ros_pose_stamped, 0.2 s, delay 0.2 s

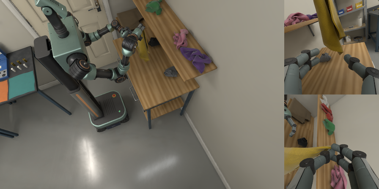R 546 -51 1336, 61 73 -31, 51 -6 86, 0, tips 0 -1 144, 12 7 146, -12 -1 144. L 513 108 1074, 37 -91 -18, -89 -29 -37, 54, tips 0 37 146, 12 -35 147, -12 -35 147. Base. Camera 263 -921 2148, 11 43 -90, 93 -36 -6
right_pose: {position: {x: 0.5465, y: -0.0505, z: 1.3358}, orientation: {x: 0.436, y: 0.682, z: 0.582, w: 0.076}}
right_gripper: {position: 0.0000}
right_thumb: {thumb_x: 0.0000, thumb_y: -0.0010, thumb_z: 0.1445}
right_index: {index_x: 0.0115, index_y: 0.0070, index_z: 0.1461}
right_middle: {middle_x: -0.0115, middle_y: -0.0006, middle_z: 0.1445}
left_pose: {position: {x: 0.5125, y: 0.1075, z: 1.0741}, orientation: {x: 0.543, y: -0.542, z: 0.590, w: 0.251}}
left_gripper: {position: 0.0544}
left_thumb: {thumb_x: 0.0000, thumb_y: 0.0365, thumb_z: 0.1455}
left_index: {index_x: 0.0115, index_y: -0.0349, index_z: 0.1465}
left_middle: {middle_x: -0.0115, middle_y: -0.0351, middle_z: 0.1468}
base: {forward: 0.0000, left: 0.0000, turn_left: 0.000}

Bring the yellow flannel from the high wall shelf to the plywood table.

right_pose: {position: {x: 0.5465, y: -0.0505, z: 1.3359}, orientation: {x: 0.436, y: 0.682, z: 0.582, w: 0.076}}
right_thumb: {thumb_x: 0.0000, thumb_y: 0.0192, thumb_z: 0.1315}
right_index: {index_x: 0.0115, index_y: -0.0090, index_z: 0.1381}
right_middle: {middle_x: -0.0115, middle_y: -0.0120, middle_z: 0.1383}
left_pose: {position: {x: 0.5068, y: 0.0980, z: 1.0786}, orientation: {x: 0.554, y: -0.503, z: 0.598, w: 0.286}}
left_gripper: {position: 0.0376}
left_thumb: {thumb_x: 0.0000, thumb_y: 0.0255, thumb_z: 0.1455}
left_index: {index_x: 0.0115, index_y: -0.0239, index_z: 0.1465}
left_middle: {middle_x: -0.0115, middle_y: -0.0241, middle_z: 0.1468}
base: {forward: 0.0001, left: 0.0001, turn_left: 0.000}
